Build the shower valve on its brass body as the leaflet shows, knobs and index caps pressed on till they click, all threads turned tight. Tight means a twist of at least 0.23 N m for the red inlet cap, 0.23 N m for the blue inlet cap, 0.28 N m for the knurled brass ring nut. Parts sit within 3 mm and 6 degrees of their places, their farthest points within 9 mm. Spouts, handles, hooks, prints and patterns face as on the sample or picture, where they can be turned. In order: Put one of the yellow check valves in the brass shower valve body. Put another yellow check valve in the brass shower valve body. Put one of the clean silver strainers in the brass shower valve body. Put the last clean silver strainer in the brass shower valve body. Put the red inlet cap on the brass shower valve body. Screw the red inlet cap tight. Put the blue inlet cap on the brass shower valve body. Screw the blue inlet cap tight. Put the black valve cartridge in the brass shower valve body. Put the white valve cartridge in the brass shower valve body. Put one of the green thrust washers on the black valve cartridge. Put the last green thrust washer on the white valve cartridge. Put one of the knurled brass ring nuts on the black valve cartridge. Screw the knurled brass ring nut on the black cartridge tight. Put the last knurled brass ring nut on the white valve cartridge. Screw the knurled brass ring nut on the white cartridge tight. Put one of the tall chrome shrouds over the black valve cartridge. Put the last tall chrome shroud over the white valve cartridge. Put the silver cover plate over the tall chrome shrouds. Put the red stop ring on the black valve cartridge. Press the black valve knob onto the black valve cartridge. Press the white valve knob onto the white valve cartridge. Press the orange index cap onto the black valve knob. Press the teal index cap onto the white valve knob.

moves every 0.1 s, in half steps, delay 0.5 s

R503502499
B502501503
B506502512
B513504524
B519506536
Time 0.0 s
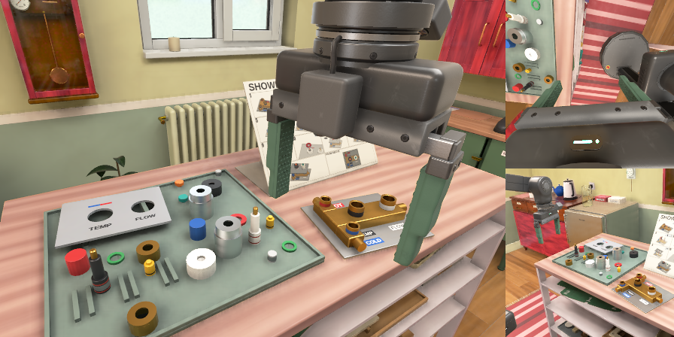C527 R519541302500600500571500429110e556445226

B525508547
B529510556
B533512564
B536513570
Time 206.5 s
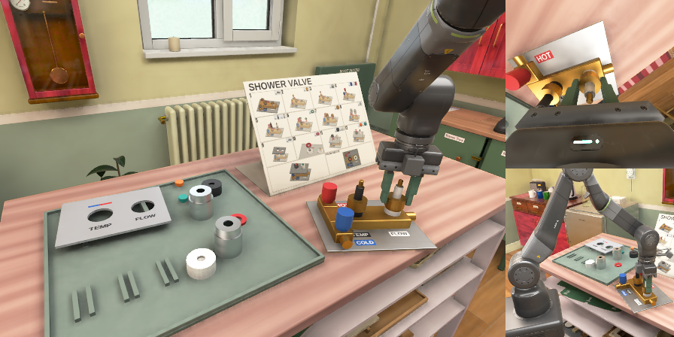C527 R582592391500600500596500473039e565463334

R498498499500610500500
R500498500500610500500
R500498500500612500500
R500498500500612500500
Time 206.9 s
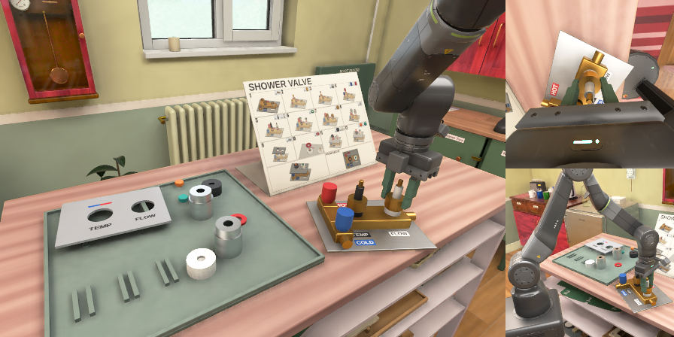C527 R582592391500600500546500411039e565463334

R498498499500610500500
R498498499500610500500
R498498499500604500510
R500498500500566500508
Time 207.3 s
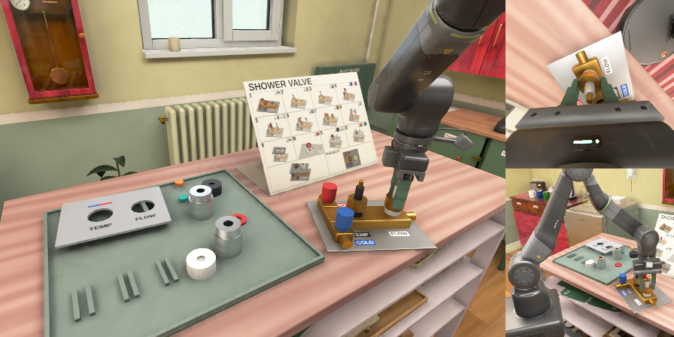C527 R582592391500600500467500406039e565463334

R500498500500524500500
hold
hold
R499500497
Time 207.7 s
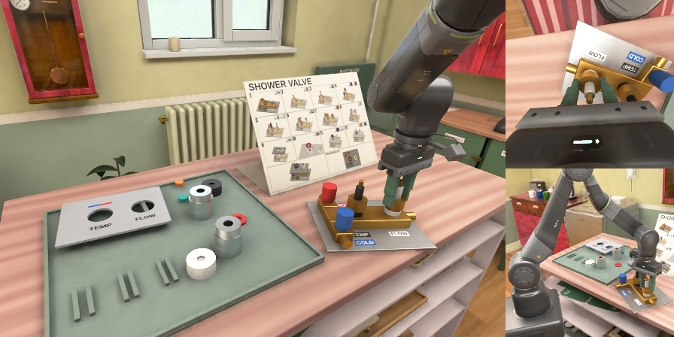C527 R582592391500600500413500451039e565463334

R499500497500492500500
R499500497500454500500
R499502497500414500500
R499502497500394500500
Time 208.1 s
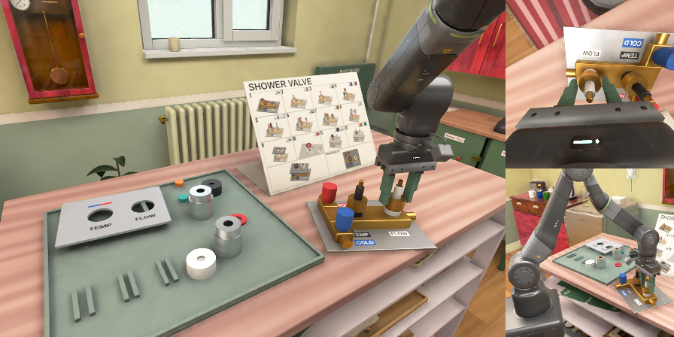C527 R582592392501600500402501479047e565463334

R499502497500390500500
R499500497500388500500
R501500498500388500500
R501502498500388500500
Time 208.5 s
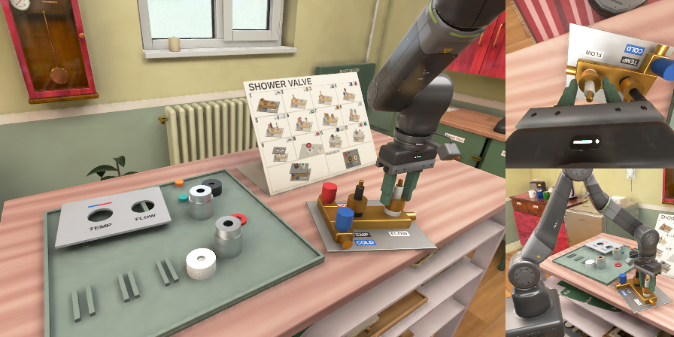C527 R582591391501600500410501457047e565463334

R501502498500390500500
R499500497500390500500
R499500497500388500500
R499502497500388500500
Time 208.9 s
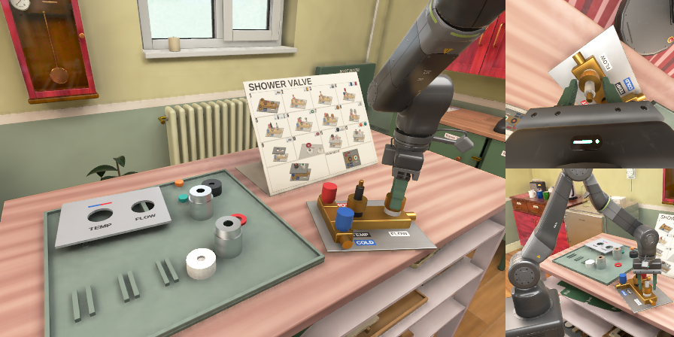C527 R581592391500600500460501408047e565463334

R501502498498390499500
R500500500498390499500
R498500499500388500500
R499502497500388500500
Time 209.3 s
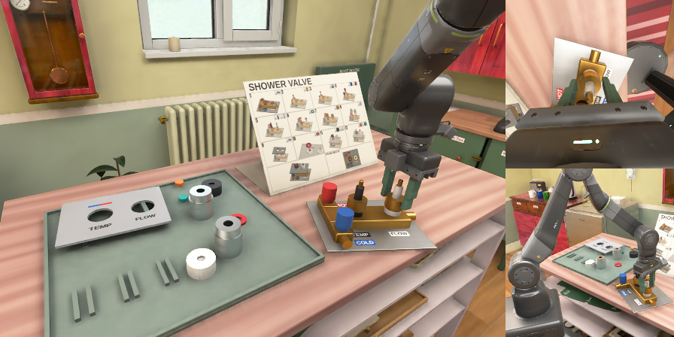C527 R582591391500600501549501413047e565463334

R499502497500390500500
R501500498500390500500
R501500498500388500500
R501500498500388500500
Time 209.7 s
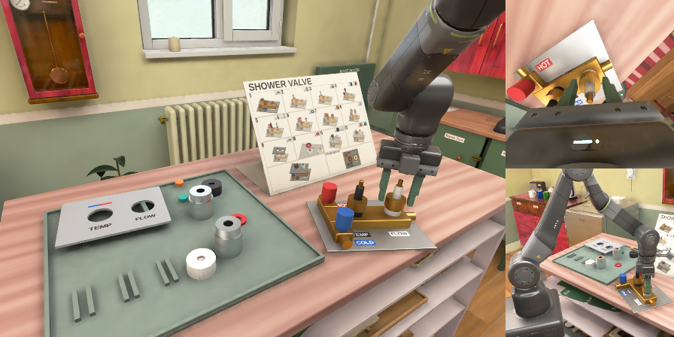C527 R582592391500600500597500476047e565463334

R498502499500388500500
R498502499500390500500
R499500497500390500500
R501500498500388500500
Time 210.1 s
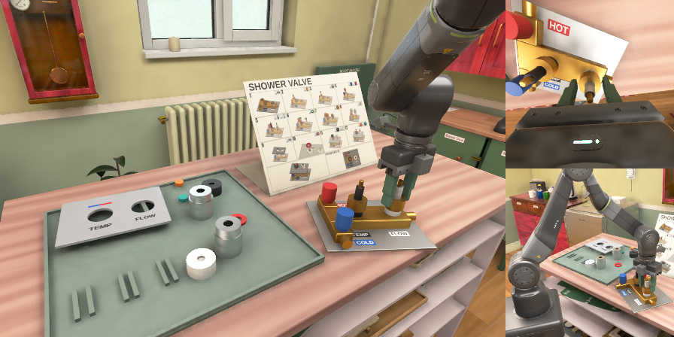C527 R582592391500600500583500555047e565463334

R501500498500388500500
R500502500500390500500
R498502499502390501500
R499502497502388501500
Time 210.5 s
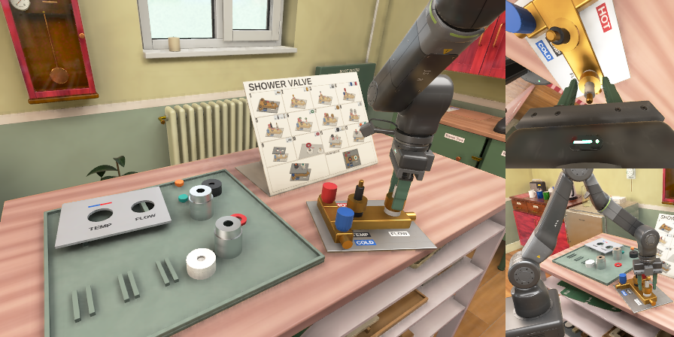C527 R582592391500600500516500599047e565463334

R499500497500396500479
R501502498500434500500
R501504498500476500500
hold
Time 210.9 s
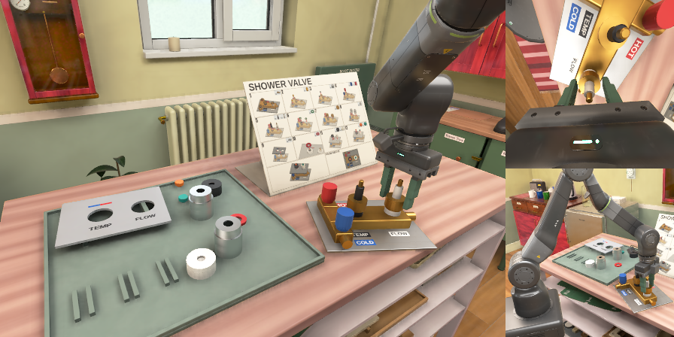C527 R582592391500600499447501585047e565463334

hold
hold
hold
R499502497500546500500
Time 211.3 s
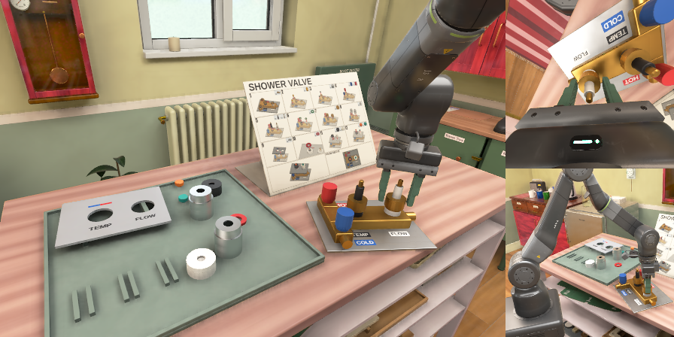C527 R582592391500600500405500530040e565463334

R499502497500592500500
R499502497500610500500
R499502497500610500500
R499502497500610500500
R498502499500612500500
R498502499500612500500
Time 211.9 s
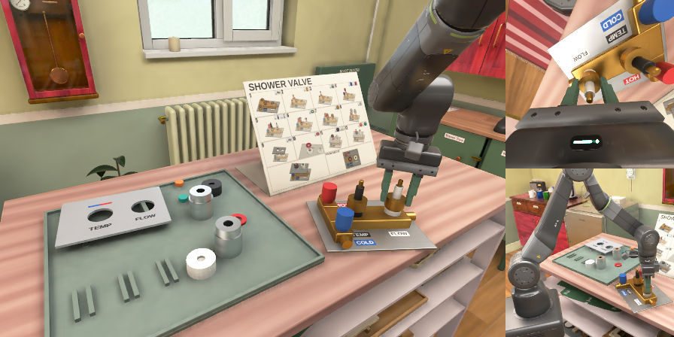C527 R582592391500600500406500534039e565463334

R498502499500612500500
R498502499500612500500
R498502499500612500500
R498502499500612500500
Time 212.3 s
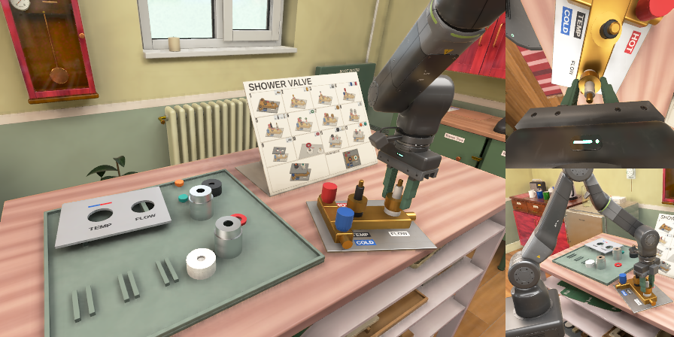C527 R582592391500600500468500595039e565463334

R498502499500610500500
R498502499500610500500
R500502500500612500500
R500502500500612500500
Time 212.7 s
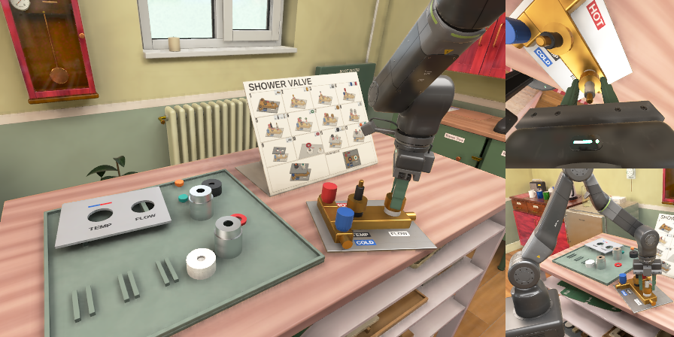C527 R582592391500600500548500588039e565463334

R500500500500612500500
R500500500500612500500
R500500500500612500500
R500500500500612500500
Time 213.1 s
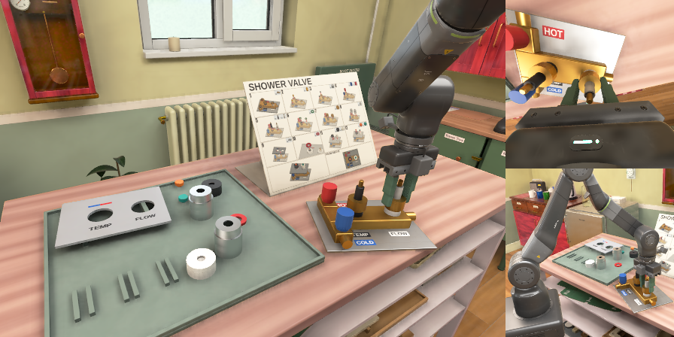C527 R582592391500600500597500525039e565463334

R500500500500612500500
R500500500500612500500
R500500500500610500500
R501500498500610500500
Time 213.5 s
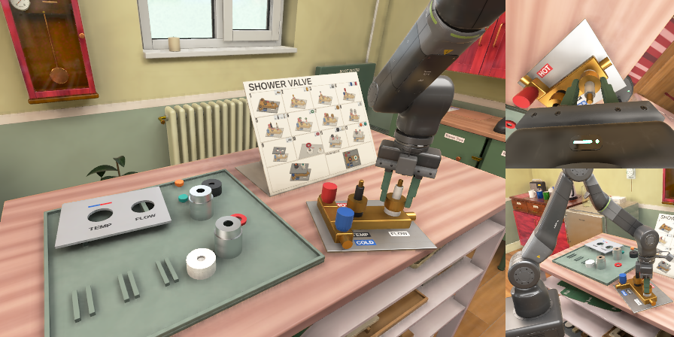C527 R582592391500600500584500445039e565463334

R501500498500612500500
R501500498500612500500
R501500498500612500500
R501500498500612500500
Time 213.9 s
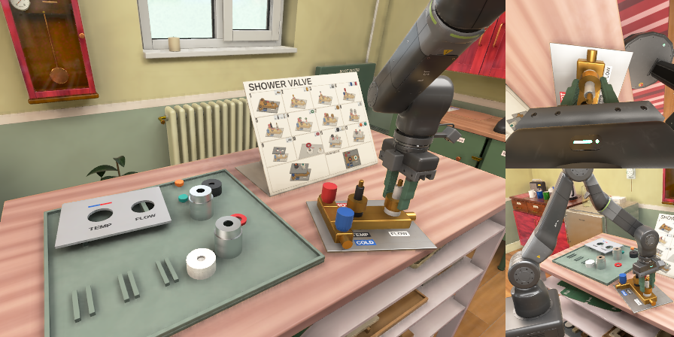C527 R581592391500600500516500401039e565463334

R501500498500604500510
R499500497500566500508
hold
R499500497500504500500
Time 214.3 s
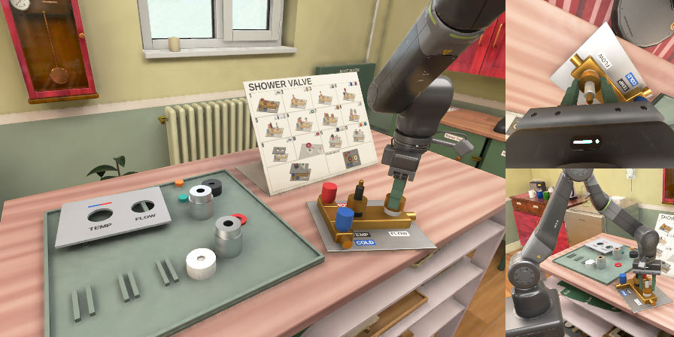C527 R582592391500600500447500415039e565463334

hold
hold
R501500498500492500500
R501500498500460500500
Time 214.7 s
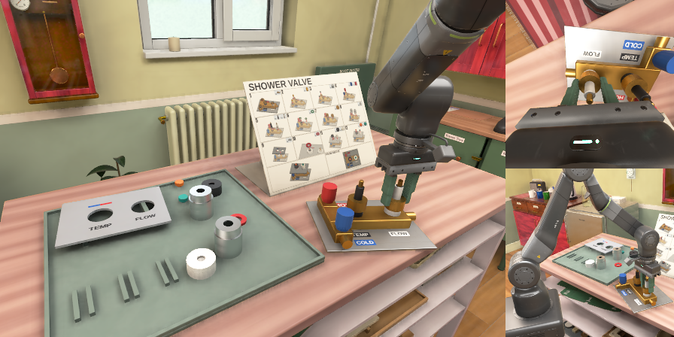C527 R582592391500600500402500478039e565463334

R500500500500426500500
R498502499500410500500
R499502497500406500500
R499502497500406500500
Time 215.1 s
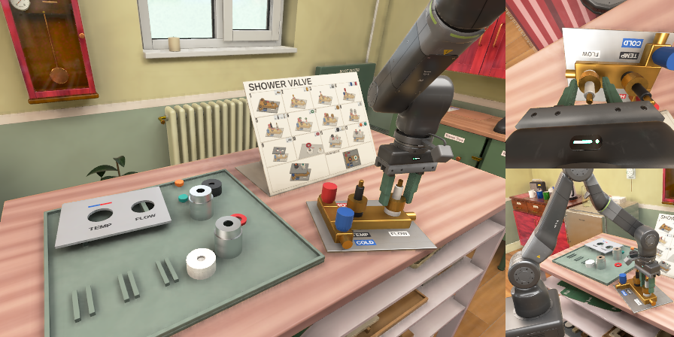C527 R582592391500600500402500480047e565463334

R501500498500412500479
R501502498500444500500
R501504498
hold
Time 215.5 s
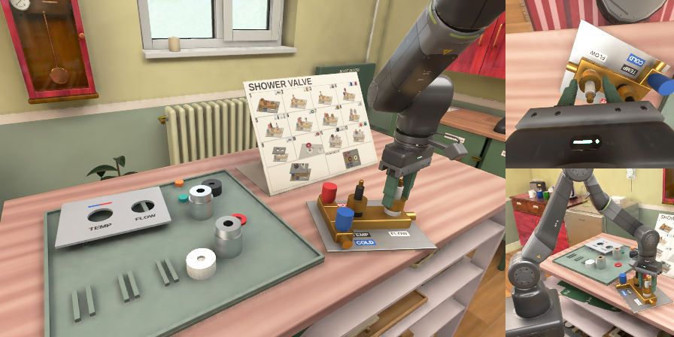C527 R582592391500600500421500439047e565463334

hold
R498502499
hold
hold
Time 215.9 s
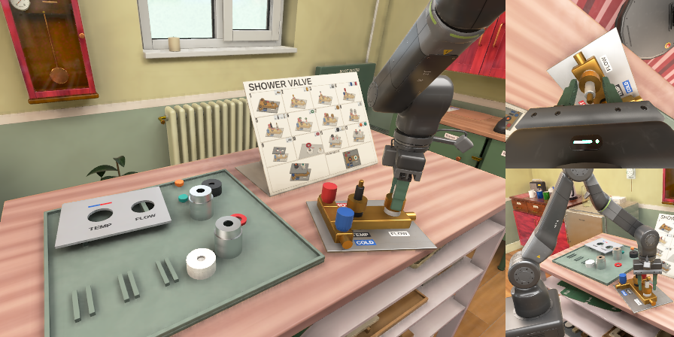C527 R582592391500600500468500405047e565463334

hold
R498502499502536501500
R498502499502568501500
R498506499500568500500
R498510499500550500500
R498510499500538500500
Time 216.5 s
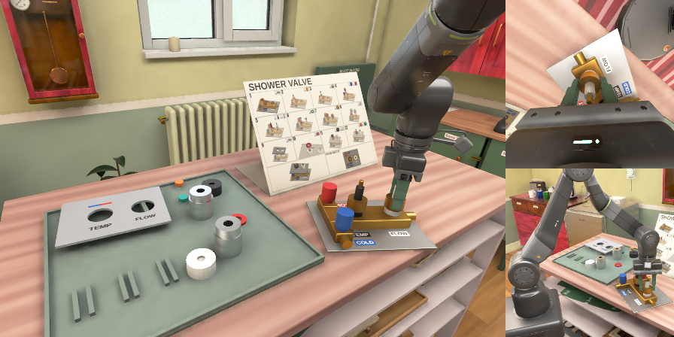C527 R582592391500600500469500405039e565463334

R498510499500534500500
R498510499500530500500
R500510500500524500500
R501510498502516501500
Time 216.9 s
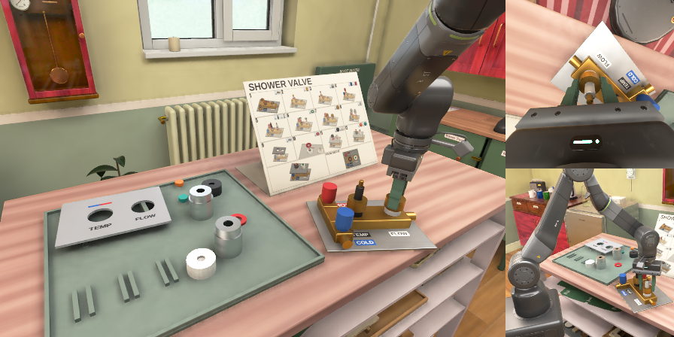C527 R582592391500600500438500422039e565463335

hold
hold
R499506497
R499502497500506500510
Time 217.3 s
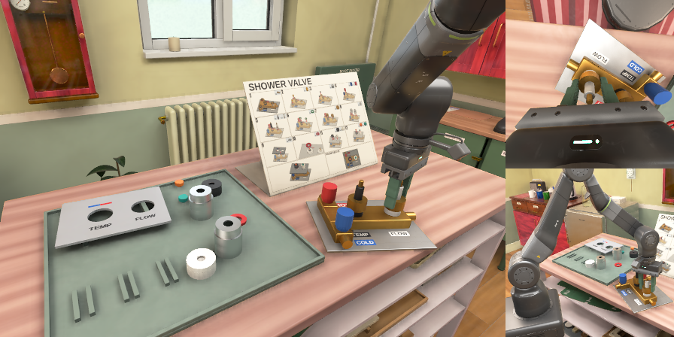C527 R582592391500600500425500434040e565463335

R499502497500506500509
hold
hold
R501496498
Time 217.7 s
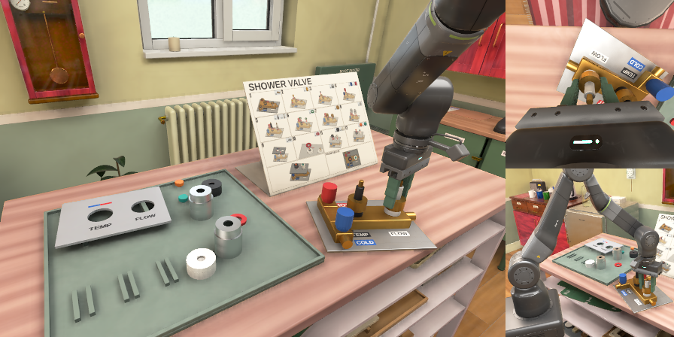C527 R582593391500600500421500439040e565463335

R501478498
R501456498
R499432497500496500500
R494422498500492500500
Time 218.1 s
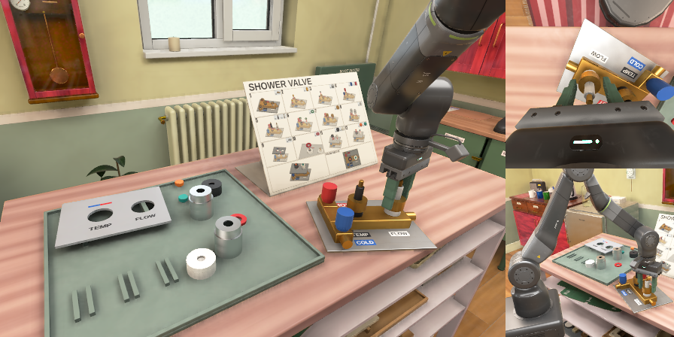C527 R581593391500600500420500440050e565463335

R467432499500490500500
R433452499500490500510
R408476501500490500500
R398496502500490500500
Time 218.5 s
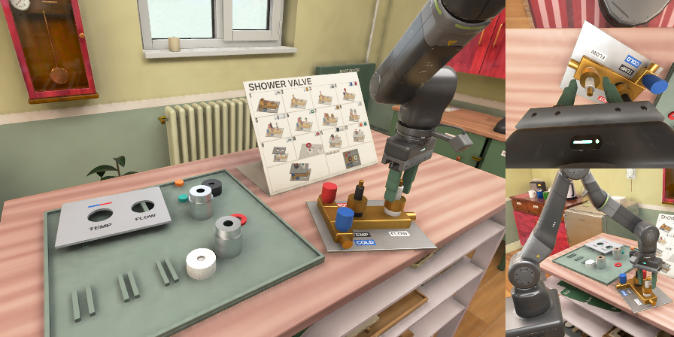C527 R582586391500600500419500441049e565461331

R396508501500488500500
R396510501500488500500
R396510501500490500500
R396512501499490502500
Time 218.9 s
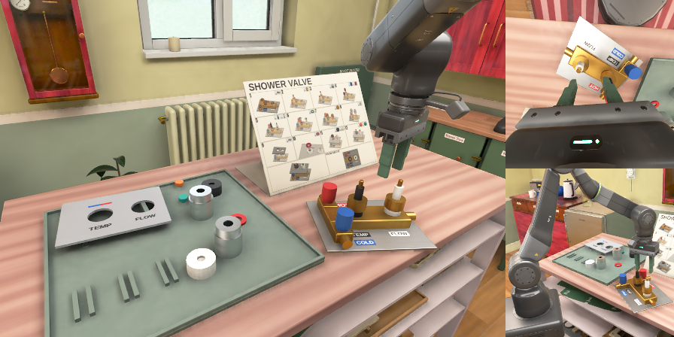C527 R572573391500600500424500435049e562455322

R396512501499490502500
R396510501502490501500
R397510499502490501500
R396510501501490503500
